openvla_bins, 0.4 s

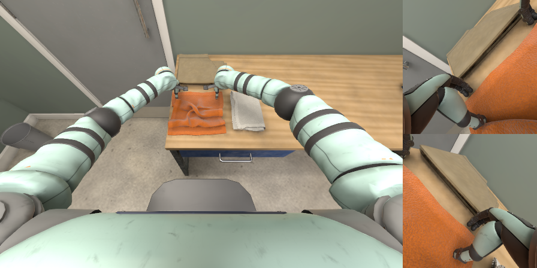R 84 -230 754, 0 49 87, 0 -87 49, 51, tips 13 8 104, 18 71 105, 3 71 105. L -132 -224 751, 0 49 87, -1 87 -49, 51, tips 13 -7 104, 18 -71 105, 3 -71 105. Base. Head 0 57. Camera 1379, 0 -46 -89

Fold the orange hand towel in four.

128 126 130 128 128 128 21 130 153 122 127 111 125 128 120 126 128 126 129 128 128 128 0 131 97 118 127 149 123 128 139 125 128 128 128 128 128
